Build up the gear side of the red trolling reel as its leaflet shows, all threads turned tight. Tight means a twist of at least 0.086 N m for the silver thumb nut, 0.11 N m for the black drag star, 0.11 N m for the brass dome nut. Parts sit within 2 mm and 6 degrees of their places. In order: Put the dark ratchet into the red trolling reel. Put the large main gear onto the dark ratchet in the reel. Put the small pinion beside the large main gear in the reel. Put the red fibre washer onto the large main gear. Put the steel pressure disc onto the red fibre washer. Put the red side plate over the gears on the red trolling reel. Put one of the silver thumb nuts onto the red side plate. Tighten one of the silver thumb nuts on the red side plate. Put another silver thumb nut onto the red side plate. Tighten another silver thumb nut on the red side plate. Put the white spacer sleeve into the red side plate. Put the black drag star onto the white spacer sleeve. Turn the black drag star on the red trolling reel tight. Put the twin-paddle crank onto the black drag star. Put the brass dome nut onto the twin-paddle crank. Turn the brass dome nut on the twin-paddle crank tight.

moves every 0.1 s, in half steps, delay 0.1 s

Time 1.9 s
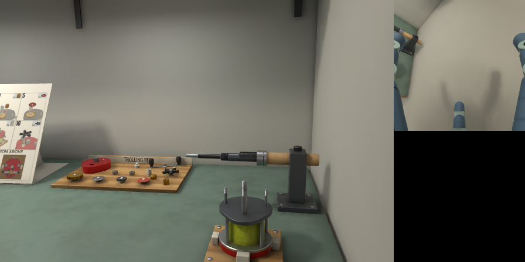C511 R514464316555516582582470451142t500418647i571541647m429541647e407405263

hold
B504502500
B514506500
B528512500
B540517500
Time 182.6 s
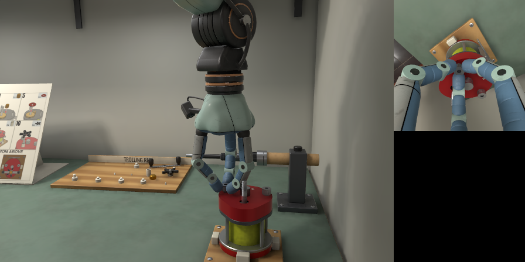C511 R510548378500600499600500501009t500487646i511506646m489506646e460426338

R499502502500608500500
R499504502502608501500
R499504502502608501500
R499504502500608500500i490492493
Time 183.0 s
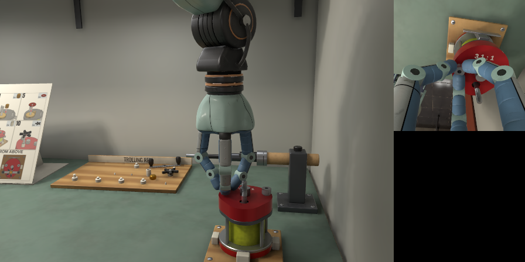C511 R510548378499600500570500428009t500488646i511507646m489506646e460426338

R499504502500608500500
R499502502500608500500
R499502502500606500500
R501504503502608501500i488495494
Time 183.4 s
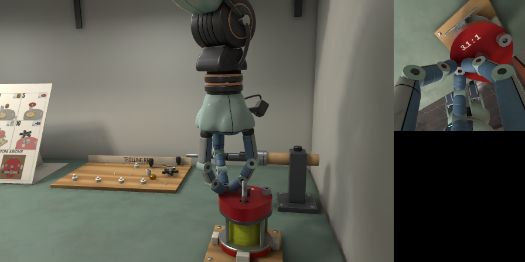C511 R510548378500600499496499400009t500488645i512504645m490507646e460426338

R501506503502608501500
R500504500500584500500
R500504500500542500500
R500504500500512500500
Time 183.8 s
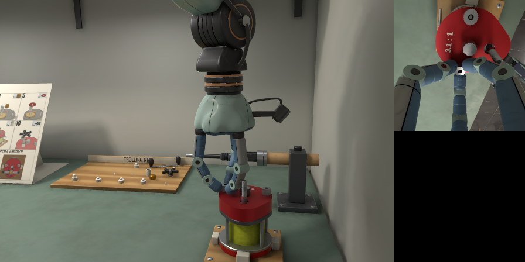C511 R510548378500600499442499418009t500488645i512506646m490507646e460426338

hold
hold
R500490500t500505498i493497497m506495497
R500482500500492500500t500499500i499500500m501500500
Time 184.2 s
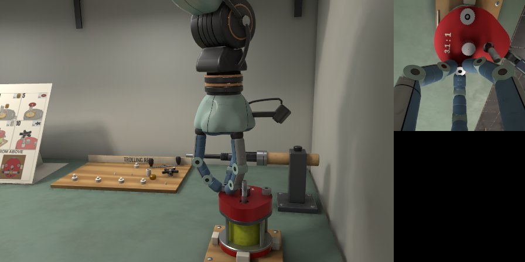C511 R510548378500600499442499419010t500488646i512506646m489507646e460426338

R500484500500454500500t500501500i499500500m501500500
R500490500500416500500m501500499
R500500500500396500500m499500500
R500502500500392500500t500499500m498501500
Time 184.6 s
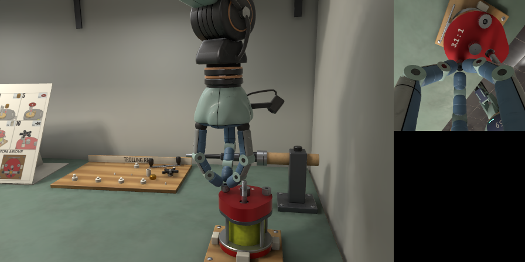C511 R510546378500600500491500400008t500488646i512506646m490507646e459425337

R500500500500392500500t500498501i501500501
R500500500498392499500i501501501
R500500500498394499500
R500500500500394500500t500499500
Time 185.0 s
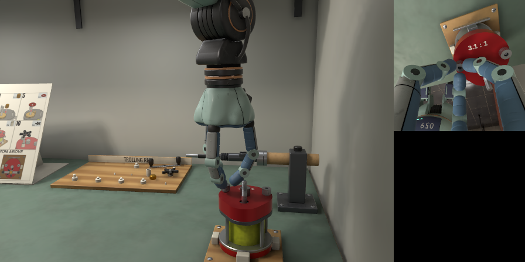C511 R510546378500600499567499425012t500486647i512507647m488507646e459425337

R500500500500392500500m499500500
R500500500500392500500
R500500500499392502500
R500500500498394499500
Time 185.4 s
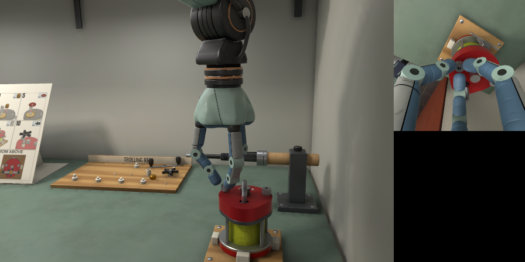C511 R510545378499600500600501497012t500486646i512507647m487507646e459425337

R500500500500390500500
R500500500500390500500
R500500500500392500500
R500500500498394499500
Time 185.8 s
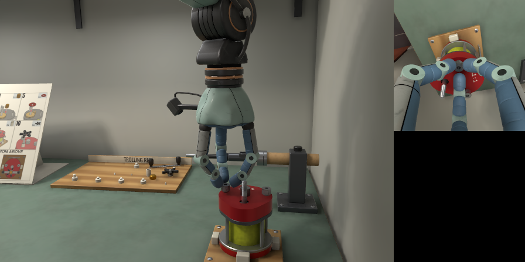C511 R510546378499600500570501572013t500486646i512507647m487507646e459425337

R500500500498394499500
R500500500500392500500
R500500500500392500500
R500500500500392500500
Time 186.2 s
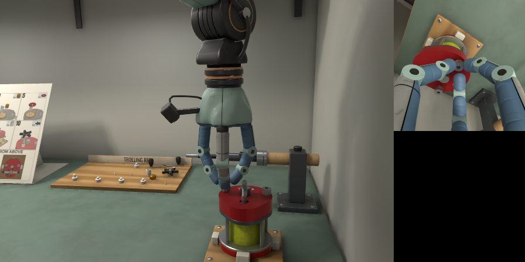C511 R510545378499600500495500600013t500486646i512507647m487507646e459425337

R500500500498394499500
R500500500498394499500
R500500500500392500500
R500500500500392500500
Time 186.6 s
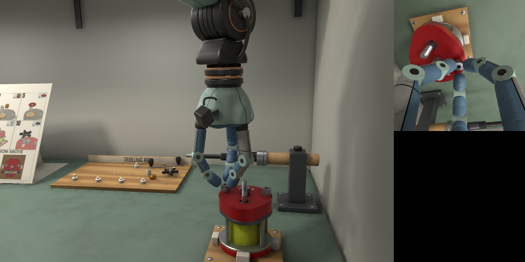C511 R510545378499600499424500565013t500486646i512507647m487507646e459425337

R500500500500392500500
R500500500500392500500
R500500500500392500500
R500500500500398500500
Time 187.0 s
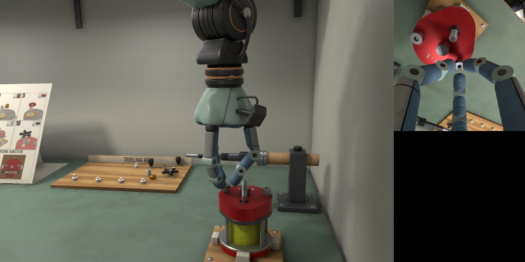C511 R510545378499600499401499490013t500486646i512507647m487507646e459425337

R500500500500436500500
hold
hold
R500500500501500498500
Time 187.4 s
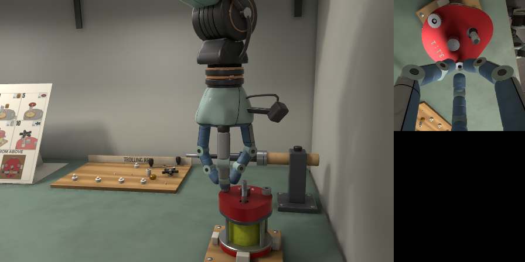C511 R510545378499600499407499462013t500486646i512507647m487507646e459425337

hold
hold
Rt500505500i495497500m504498500
hold
R499502497500502500500m504498500
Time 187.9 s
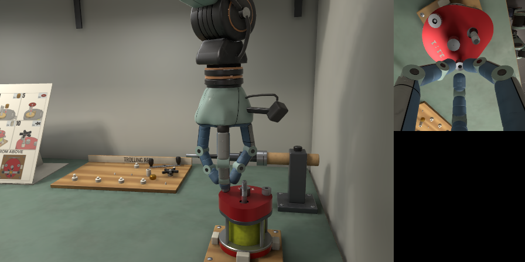C511 R510545378500600500407500462009t500488646i511506647m489507646e459425337

R499502497500512500500t500505500i499500499m504498500
R500504500499526502500m504498500
R499506502499558502500t500505500m504497500
R500510500500590500500m504496500
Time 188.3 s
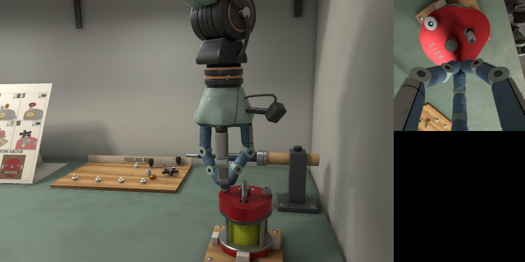C511 R510545378499600500403499477002t500493647i509506647m493506647e459425337

R498510499500604500500t500505497i493496497m505495496
R499510497499606502500t500510495i486492493m511490492
R499510497499606502500t500514492i482489489m516488488
R498510499499606502500
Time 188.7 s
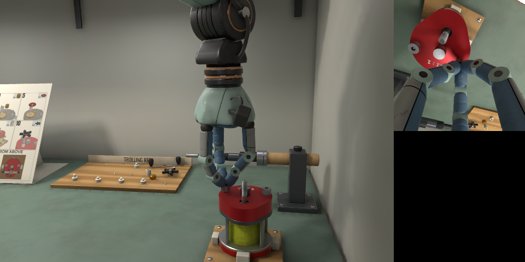C511 R510545378500600500414500551000t500494647i508505647m494506647e459425337

R498510499499608502500
R498510499500606500500
R498510499502608501500
R498510499501608503500
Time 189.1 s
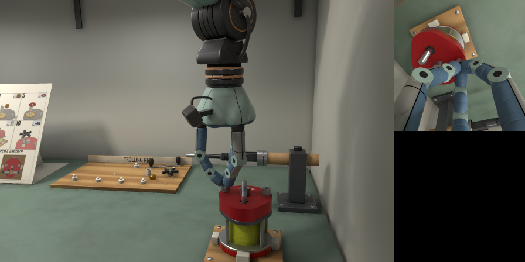C511 R511545378500600499477501597000t500493647i508505647m495506647e459425337

R498510499501608503500
R497510501500608500500
R497510501500608500500
R497510501501608503500
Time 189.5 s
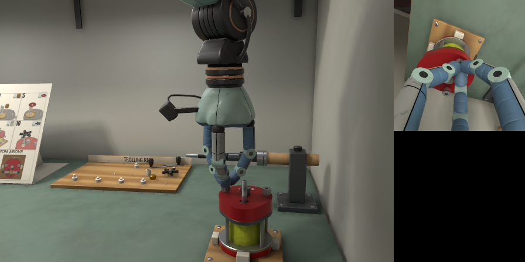C511 R511545378500600499554500584000t500494647i508505647m494506647e459425337

R497510501501606503500
R497510501500606500500
R496510503500606500500
R498510504502608501500
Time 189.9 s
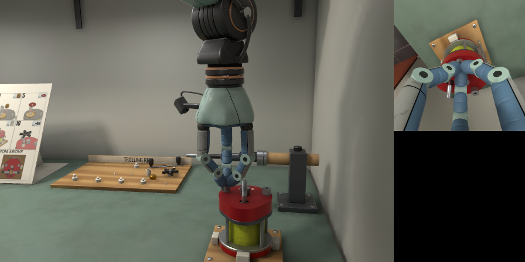C511 R510545378500600499598500520000t500494647i508505647m494506647e459425337

R499510502502606501500
R499510502500606500500
R498510504499608502500
R501510503502606501500
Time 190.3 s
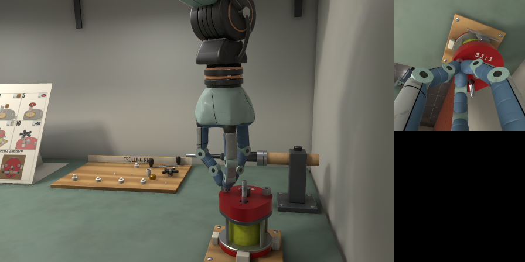C511 R510545378500600499582500443000t500494647i508505647m495506647e459425337

R501510503502606501500
R501510503500606500500
R501510503500608500500
R501512503500606500500
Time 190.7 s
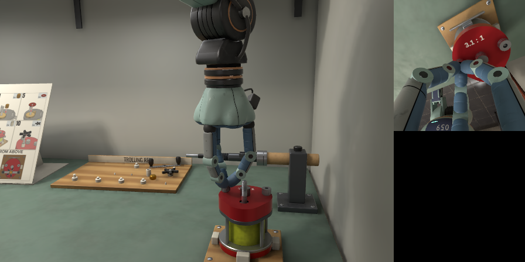C511 R510545378500600499516499401000t500494647i508505647m495506647e459425337

R502512501500606500500
R502512501500598500500
R502512501502564501500
hold
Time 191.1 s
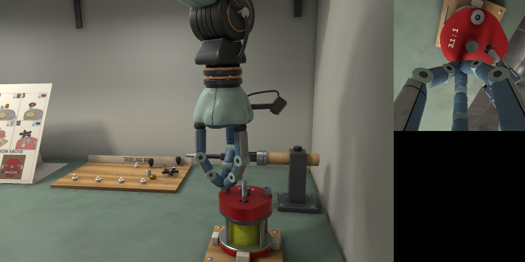C511 R510546378500600499446499416000t500494647i508505647m495506647e459425337

R503512499499504502500
hold
hold
R502500501i483490489m515488489
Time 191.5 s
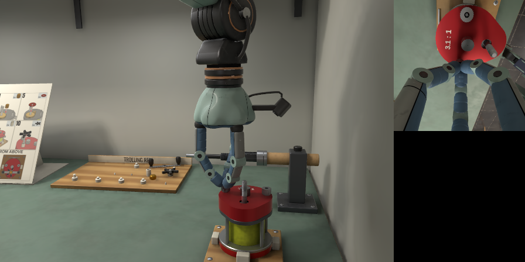C511 R510545378499600499442499418000t500494647i508505647m495506647e459425337

R500502500500492500500t500509494i488492492m510491492
R500502500501456498500t500499498i497498497m500497497
R500502500500416500500t500493500i504501500m494501500
R502500501500394500500t500492500i505502500m493502500
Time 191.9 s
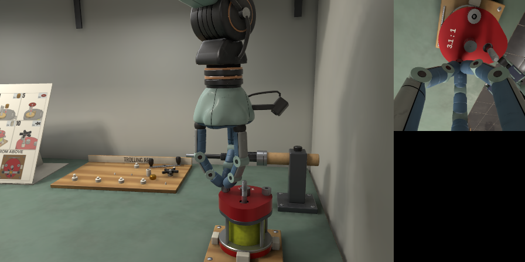C511 R510546378499600499471499404002t500492646i508505646m493505646e459425337

R502500501500392500500i505502501
R500500500500392500500t500497500
R500500500500392500500i501501500
R500500500500392500500
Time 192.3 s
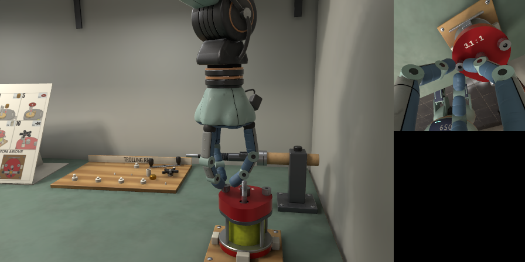C511 R510546378499600499551500414013t500485646i513507647m487507646e459425337

R500500500500394500500
R500500500500394500500
R500500500500394500500
R500500500500394500500
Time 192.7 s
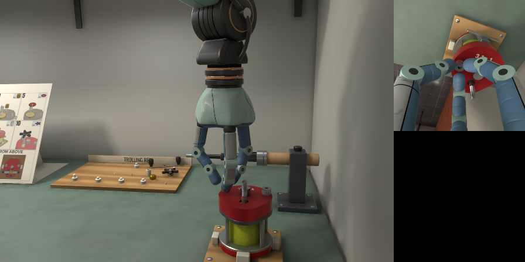C511 R510546378499600499597501477013t500485646i513507646m487507646e459425337

R500500500500390500500
R500500500500394500500
R500500500500392500500
R500500500500394500500
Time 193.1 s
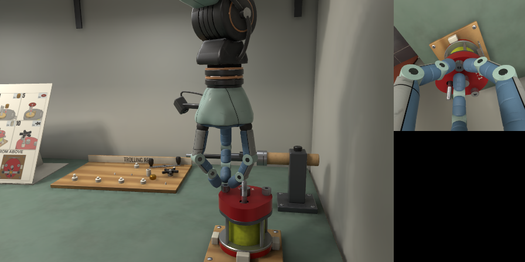C511 R510546378499600499583501556013t500485646i513507646m487507646e459425337

R500500500500392500500
R500500500500394500500
R500500500499392497500
R500502500499394497500
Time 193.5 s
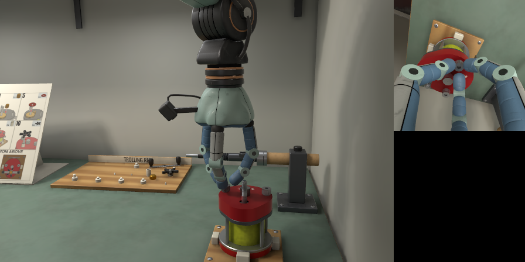C511 R510546378500600499517501599013t500485646i513507646m487507646e459425337

R500500500500390500500
R500500500499392502500
R500500500498394499500
R500500500500392500500
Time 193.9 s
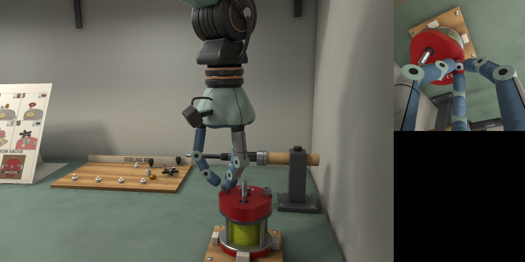C511 R510546378499600499440500580013t500485646i513507646m487507646e459425337

R500500500500390500500
R500500500500392500500
R500500500500394500500
R500500500500392500500
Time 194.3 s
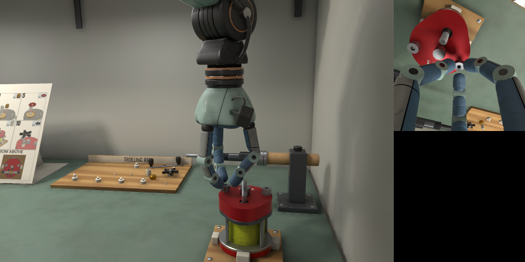C511 R510546378499600499401499510013t500485646i513507646m487507646e459425337

R500500500501400498500
R500500500501438498500
hold
hold
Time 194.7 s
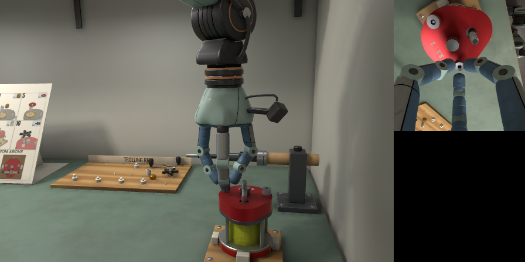C511 R510546378500600500407499463013t500485646i513507646m487507646e459425337

hold
Rt500504500i496498500m504498500
R500502500
R500502500500506500500t500504500i496498500m504498500
R500502500500516500500t500504500i496497500m504498500
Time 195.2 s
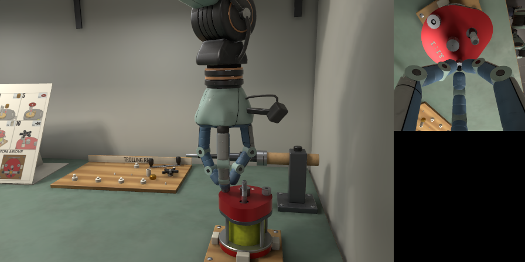C511 R510546378500600500406499465006t500489646i510506647m490505647e459425337

R500502500500542500500t500504500i500499500m504498500
R500504500500576500500t500505500m500500499
R500508500499598502500t500505500i500501499m499500499
R500510500499604502500t500503498i494498497m505496497
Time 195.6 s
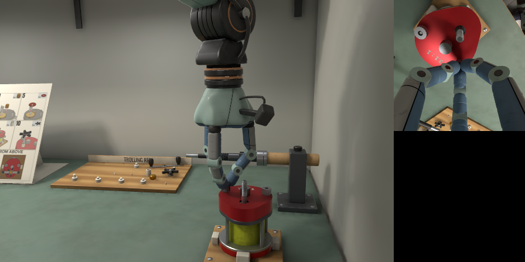C511 R511546378500600500401500515003t500493647i511505647m492506646e459425337

R498510499499606502500t500506496i487494494m511493494
R496510498500606500500t500510493i482490489m517489490
R498508499500606500500i482491490
R498508499501606503500
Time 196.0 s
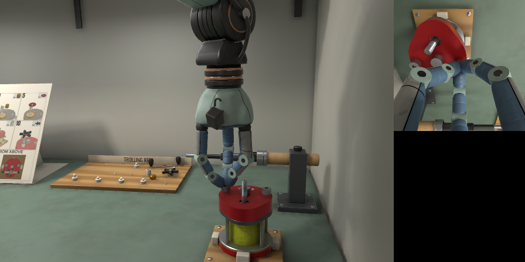C511 R510546378500600499442501581000t500493646i509503646m493504646e459425337

R498510499501606503500m517491489
R498510499499608502500i483492489
R498510499499606502500
R498510499500606500500
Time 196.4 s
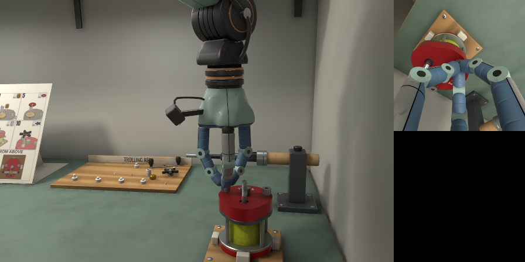C511 R511546378500600500518501598000t500493646i509503646m493503646e459425337

R498510499500606500500
R498510499499608502500
R497510501501610503500
R497510501502608501500
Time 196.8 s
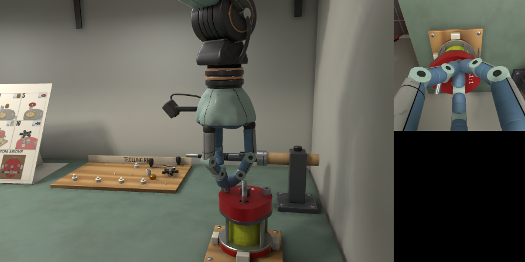C511 R511546378500600499583501556000t500493646i509503646m493503646e459425337

R497510501500608500500
R497510501499606502500
R497510501501608503500
R497510501502608501500
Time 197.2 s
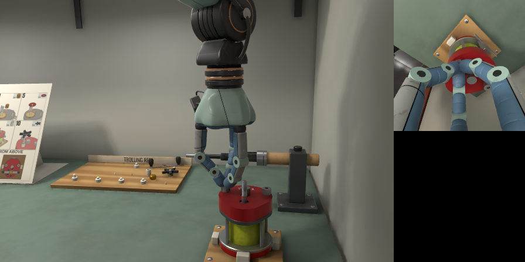C511 R510546378500600499598500480000t500493646i509503646m493504646e459425337

R499510502500608500500
R499510502499606502500
R499510502502608501500
R499512502502608501500
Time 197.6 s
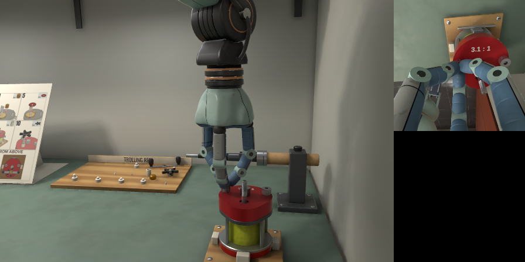C511 R510546378500600499553500415000t500493646i509503646m493504646e459425337

R499512502500608500500
R499512502500606500500
R501510503500606500500
R501510503502606501500
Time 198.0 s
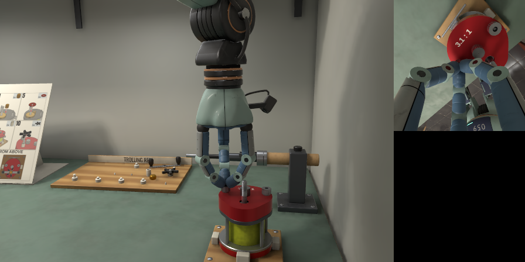C511 R510546378500600499475499403000t500493646i509503646m493504646e459425337

R502510501502582501500
R502510501500542500500
hold
hold
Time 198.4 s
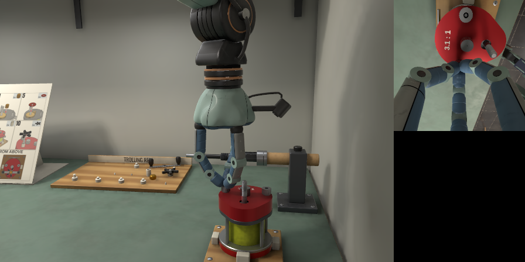C511 R510546378500600499441499419000t500493646i509503646m493504646e459425337

hold
R502500501t500510495i484493491m515492491
R502500501500492500500t500503497i492497495m507497495
R502502501500454500500t500495500i501502499m498502499
R500502500500414500500t500492501i504504500m495504500
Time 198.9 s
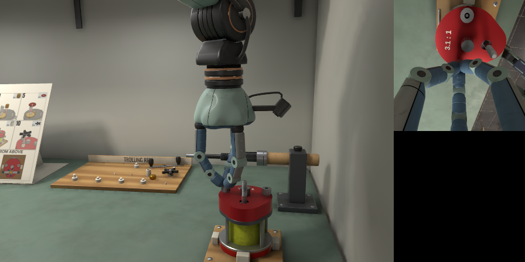C511 R510546378499600499454499411001t500492645i508504646m492504646e459425337

R500500500500396500500i505504501m494504501
R500500500500392500500m496503501
R500500500500390500500i502501500
R500500500500392500500
